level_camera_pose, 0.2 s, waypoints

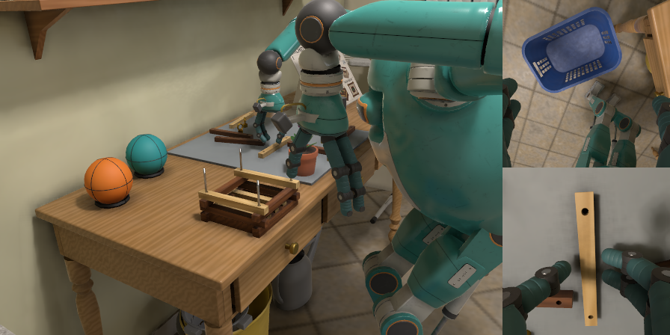R 44 459 1331, 1 100 0, -83 0 55, 30, tips 0 -24 146, 12 23 147, -12 23 147. L 92 295 621, 0 100 0, -50 0 86, 126, tips 0 75 145, 12 -74 147, -12 -74 147. Base. Camera 514, -2 39 92, 100 5 0
R511615583501600500417500555030t500500500i500500500m500500500 L523574405500600500450500586126t500500500i500500500m500500500 B500500500

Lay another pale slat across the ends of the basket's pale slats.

R511619583500600500417500555030t500499500
